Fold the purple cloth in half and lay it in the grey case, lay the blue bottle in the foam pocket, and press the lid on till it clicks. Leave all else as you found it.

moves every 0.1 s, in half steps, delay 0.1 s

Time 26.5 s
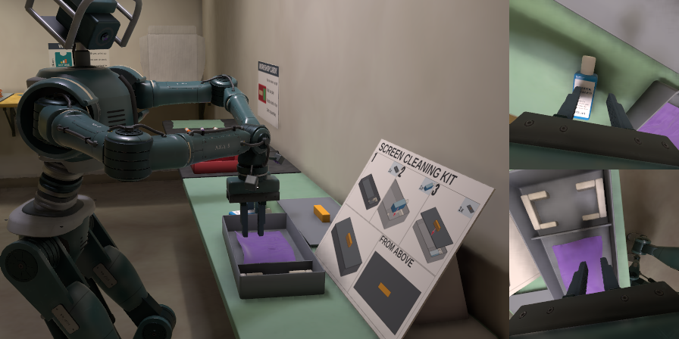C514 R501616562500600500402500480024e445559512 L501629645499600504541504409048e477551709

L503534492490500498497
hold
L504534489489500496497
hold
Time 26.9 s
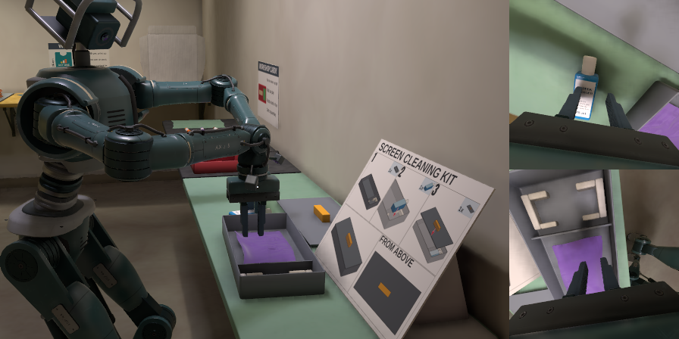C514 R501616562500600500402500480024e445559512 L501629645498600505541505409045e477551709

hold
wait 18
L506508488
L506482488
L505446491492500497497
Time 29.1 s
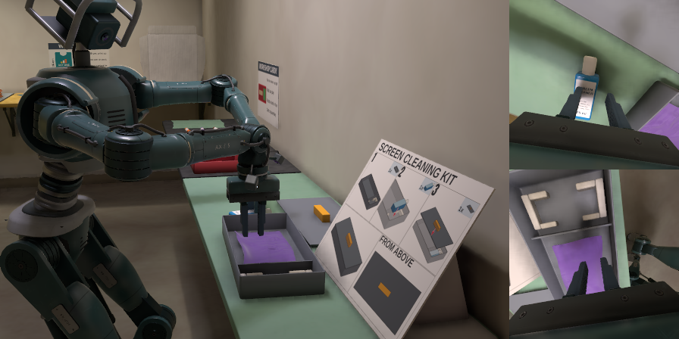C514 R501616562500600500402500480024e445559512 L501628645499600503541504409042e477551709

L503416492495498498500
L510420471497494499497
L520442448499492498500
L522470443500492500497
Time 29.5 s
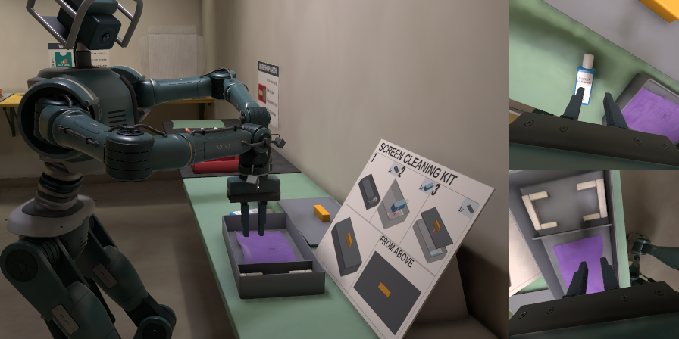C514 R502616562500600500402500480024e445559512 L503615641500600500543500410036e477545710

L516492455500492500500
L509502473500496500497
hold
L499502498500500500497
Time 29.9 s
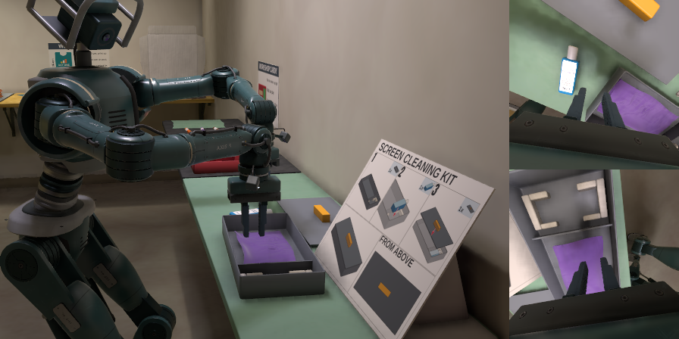C514 R502616562500600500402500480024e445559512 L506611632500600501548501412030e479544701

hold
L500502500500500500497
B500500499
L500502500500500500497 B504497491
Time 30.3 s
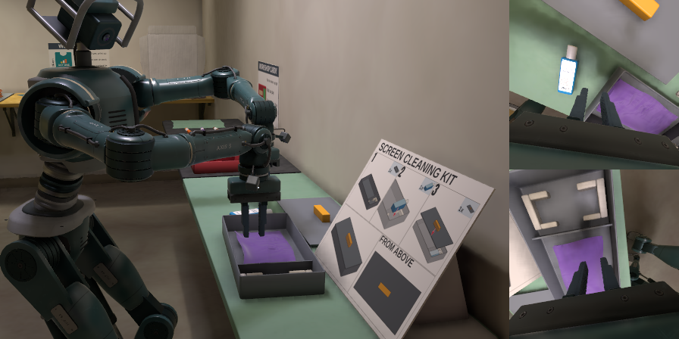C514 R502616562500600500402500480024e445559512 L506611632500600501548501412024e479544700

B510492476
L502502499500500500497 B516485460
B521480446
L499500498500500500497 B524476436
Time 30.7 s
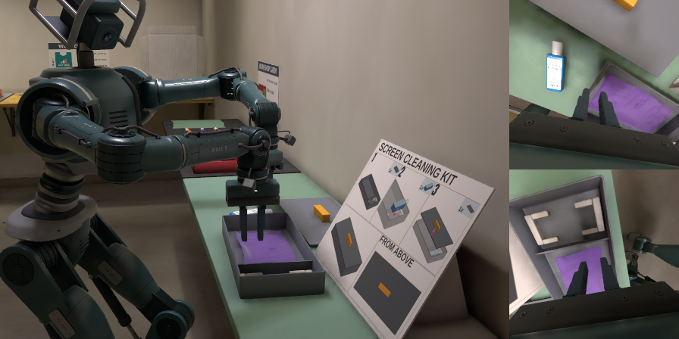C514 R501616551500600500401500487024e441559505 L510611621500600500542500409018e487544691

B526474430
L499500498500500500497 B528473428
B527474430
L500500500500500500497 B525476436
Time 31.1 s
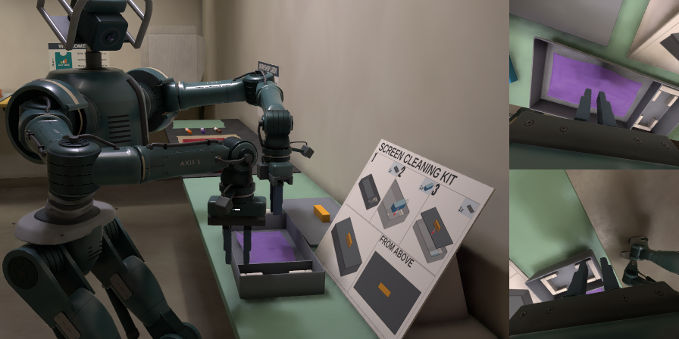C514 R492616518500600500400500507024e425559484 L515611584500600500523500403012e507544658

B521480445
L501500502499500498497 B516485458
B510490472
hold
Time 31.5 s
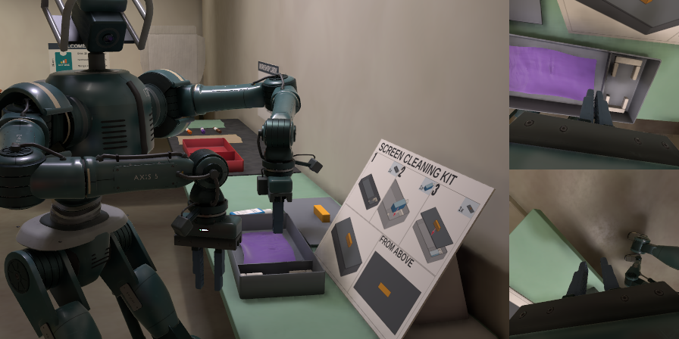C514 R481616491500600501403500523024e409559470 L514611553500600501506501400001e519544627

hold
hold
hold
hold
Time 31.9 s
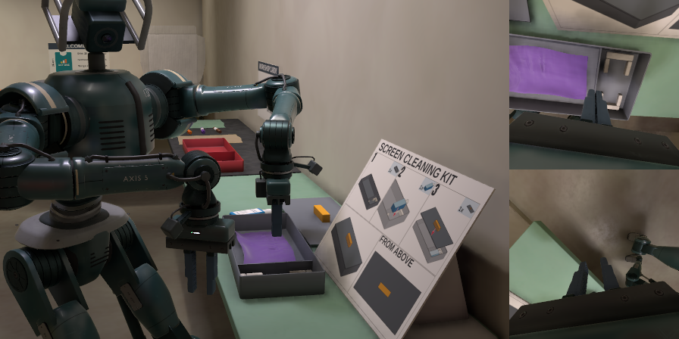C514 R479616489500600500403500525024e407559469 L514611551500600500505500400001e519544624

hold
hold
L502502481500496500500
L503506461500492500500
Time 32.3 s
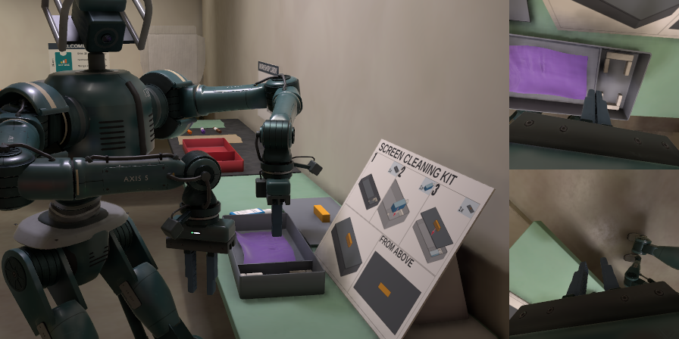C514 R479616489500600500403500525024e407559469 L514611550501600500505500400001e519544624

L504512447500490500500
L505518449500490500500
L503528465498492501500
L501536484
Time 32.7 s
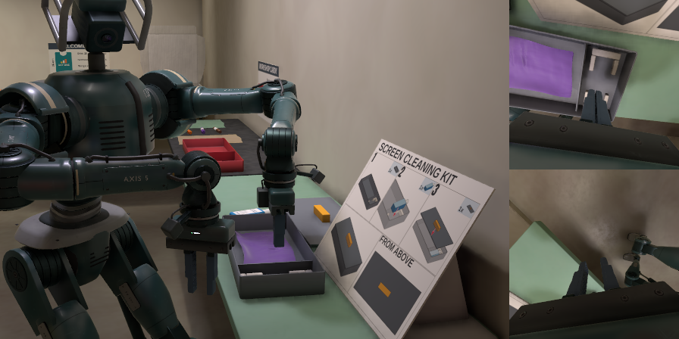C514 R479616489500600500403500525024e407559469 L515614540500600500512500401001e517546615

L503538496
L500534500
L499520498500500500500
hold
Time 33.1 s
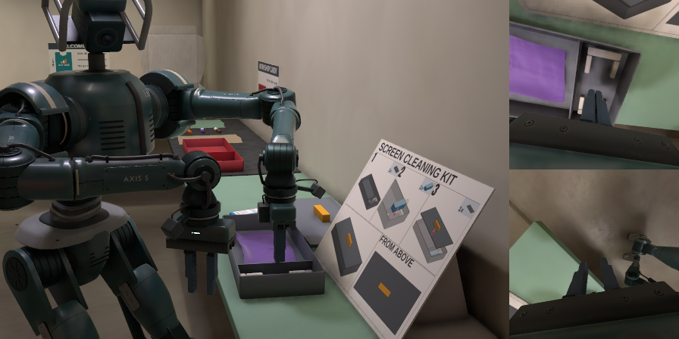C514 R479616489500600500403500525024e407559469 L515621539500600500513500401001e516550612

hold
hold
L500476504
L500454513
L502452541500498500500
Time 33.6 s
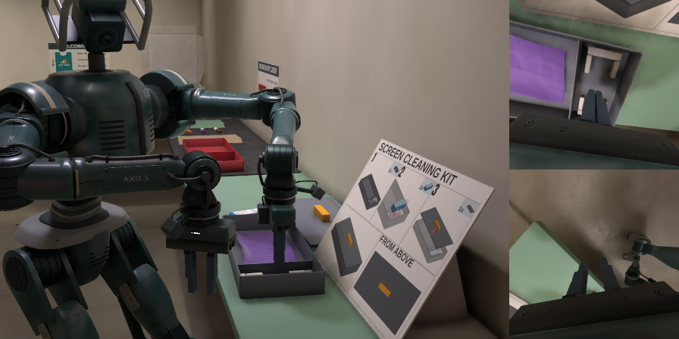C514 R479616489500600500403500525024e407559469 L515620539500600500513500401001e516550612

L504468573500496500540
L506486597500496500540
L504498607500496500540
L504504611503494501540e510490604
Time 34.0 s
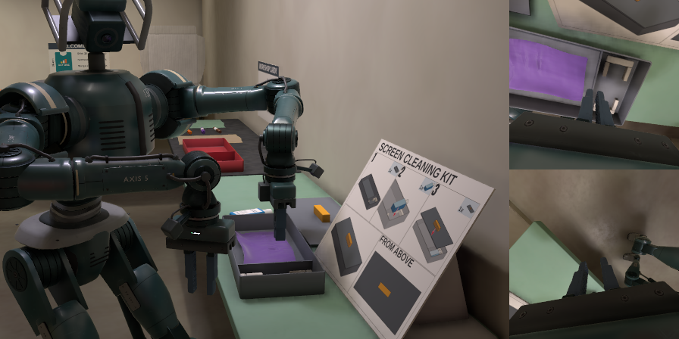C514 R479616489500600500403500525024e407559469 L516613552500600499515499401011e520545626

L506504610503494501540e502488601
L505504608501494502536e495498606
L505504608500496500500e487502608
L504506611500496500500
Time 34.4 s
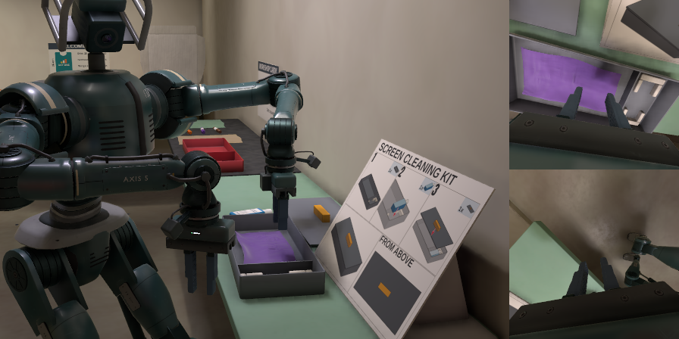C514 R479616489500600500403500525024e407559469 L517613576500600500519500402047e521544649

L504504611501496502500
L505504608503494501500
L505504608502494499500
L503504609502496499500
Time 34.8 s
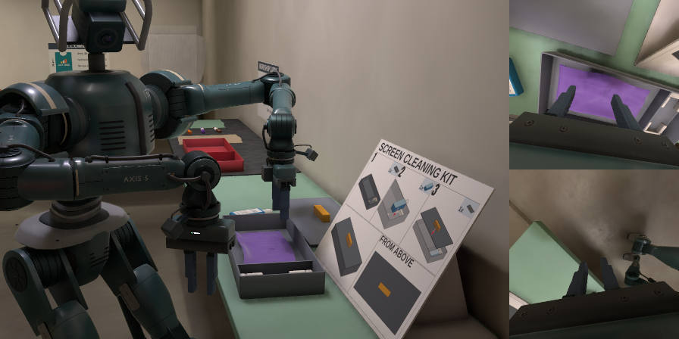C514 R479616489500600500403500525024e407560469 L518614599500600499522499402065e515546673

L506504610501496502500
L505504608501494502500
L504504607
L504504596502496499500
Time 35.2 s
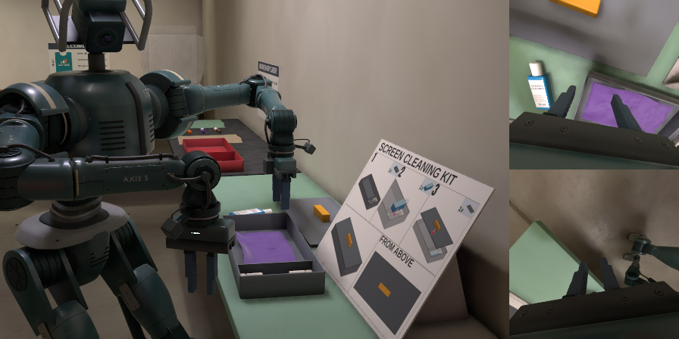C514 R479616489500600500403500525024e407560469 L519615622500600499526499403065e500550695

L504504578502496499500
L503502552
L502500532501498502500
L501500515
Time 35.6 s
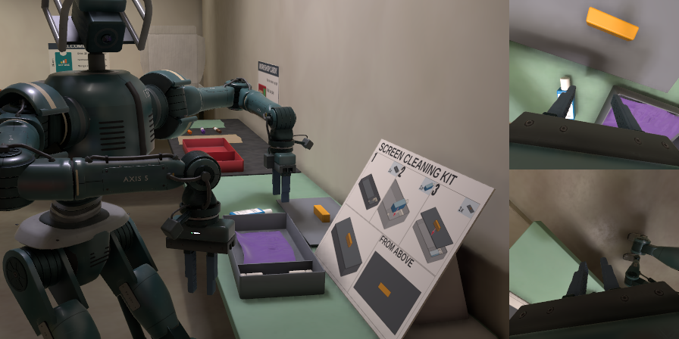C514 R479616489500600500403500525024e407560469 L519616639500600500528499404065e486553706

hold
hold
hold
B499498504
B498492514
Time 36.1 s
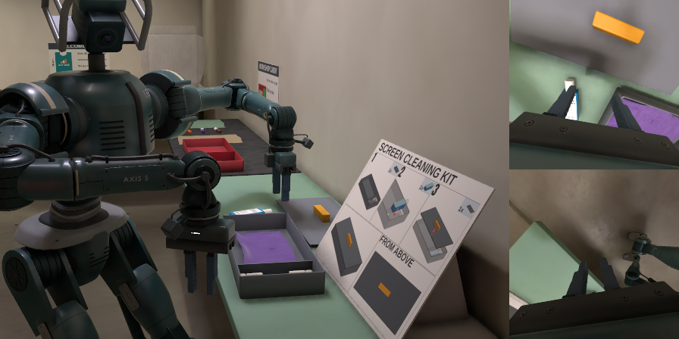C514 R479616489500600500403500525024e407560469 L519616641500600500528500404065e485554707

B496483527
B495475538
B494471544
B494473543
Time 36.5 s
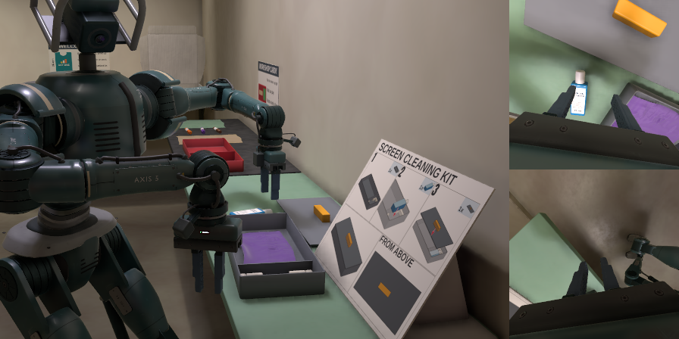C514 R483616490500600500401500516024e412560465 L510616645500600500537500407065e473554708

B495478535
B497486522
hold
hold
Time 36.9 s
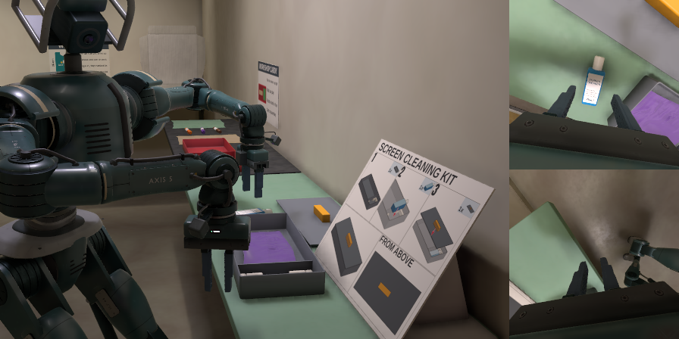C514 R486616491500600500400500507024e419559459 L499616648500600500545500411065e455554707

hold
hold
hold
hold
L500518500500500500497
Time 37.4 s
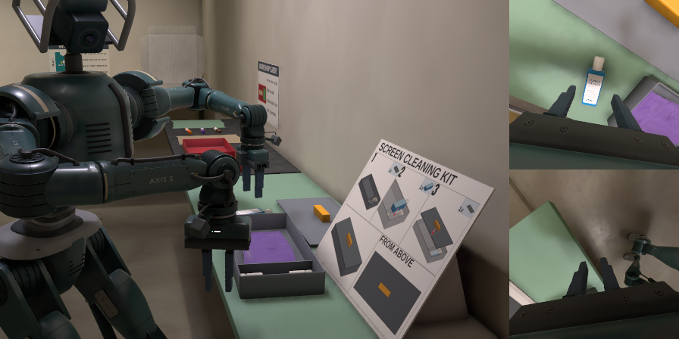C514 R487616491500600500400500508024e419559459 L500616648500600500545500411065e455554707

L500538500
L498546501500498500497
L500544500
L500542500499500498497
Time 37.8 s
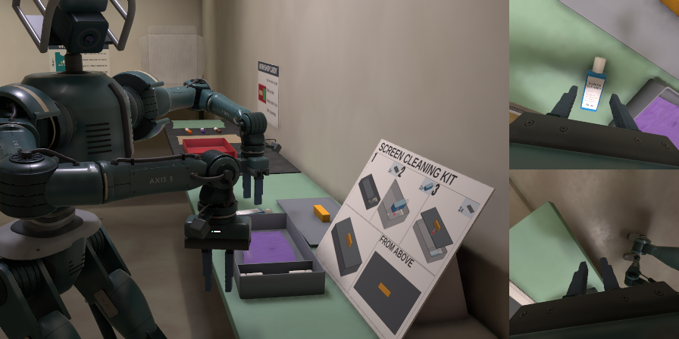C514 R487616491500600500400500508024e419560459 L500622648500600500545500411059e456554707

L500538500
L498534501500500500497
L500528500
L500518500500500500497
